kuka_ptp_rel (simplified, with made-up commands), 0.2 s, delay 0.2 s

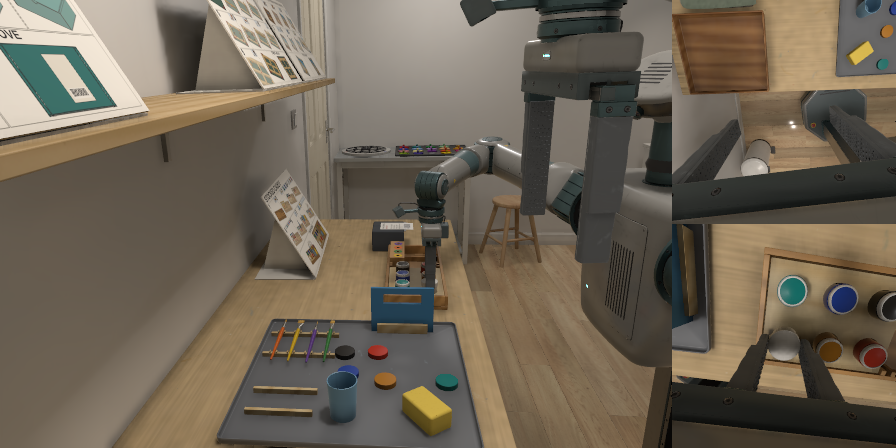R joints 120 81 -121 137 -88 85 62, 383 -400 69, 0 0 -100, -11 -99 0, 44. L joints 164 55 -122 99 134 -115 42, 395 395 477, 0 0 -100, 0 -100 0, 128. Torso joints 605. Base. Camera 594 861 627, 3 -95 -30, -100 -2 -4

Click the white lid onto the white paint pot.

R: GRIP(58.6)
